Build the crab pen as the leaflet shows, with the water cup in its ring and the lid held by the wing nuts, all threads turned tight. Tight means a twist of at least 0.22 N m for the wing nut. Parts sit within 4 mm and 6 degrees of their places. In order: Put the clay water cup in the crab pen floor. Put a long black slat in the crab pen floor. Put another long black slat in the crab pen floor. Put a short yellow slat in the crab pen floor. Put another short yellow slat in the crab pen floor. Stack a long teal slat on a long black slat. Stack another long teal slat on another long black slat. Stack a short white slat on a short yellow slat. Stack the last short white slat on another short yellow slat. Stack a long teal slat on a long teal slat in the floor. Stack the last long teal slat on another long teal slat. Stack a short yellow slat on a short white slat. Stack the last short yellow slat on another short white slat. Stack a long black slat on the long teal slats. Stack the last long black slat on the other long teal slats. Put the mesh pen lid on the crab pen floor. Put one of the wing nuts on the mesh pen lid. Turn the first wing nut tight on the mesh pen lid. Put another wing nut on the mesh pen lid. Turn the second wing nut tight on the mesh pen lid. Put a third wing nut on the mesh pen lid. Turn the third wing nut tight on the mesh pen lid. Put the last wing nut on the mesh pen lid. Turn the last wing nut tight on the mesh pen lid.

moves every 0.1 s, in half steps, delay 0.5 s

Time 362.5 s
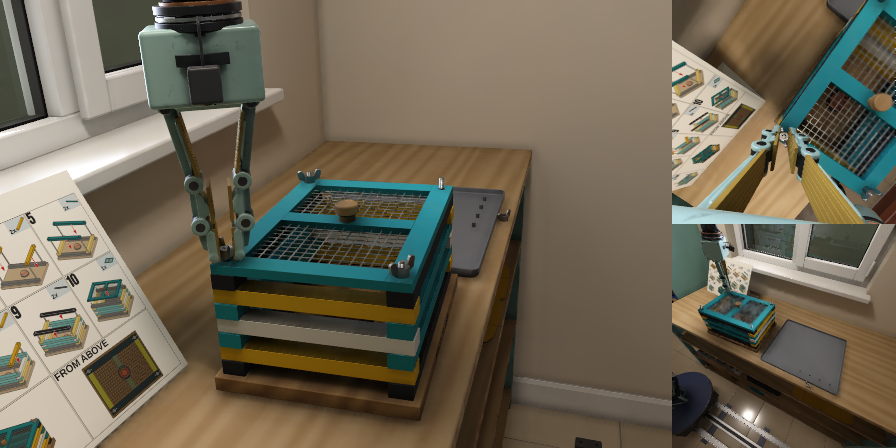C521 R463572424500600501600500502015e507385385

R500500500500582500500
R500500500500582500500
R500500500500582500500
R500500500500582500500
R500500500500582500500
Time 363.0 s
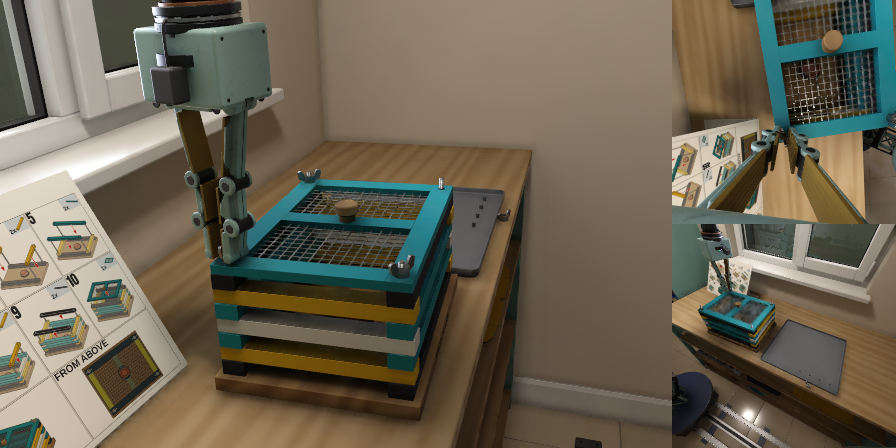C521 R463572424500600500579500438015e507385385

R500500500500582500500
R500500500500582500500
R500500500500582500529
R500500500501540502500
R500500500500474500500
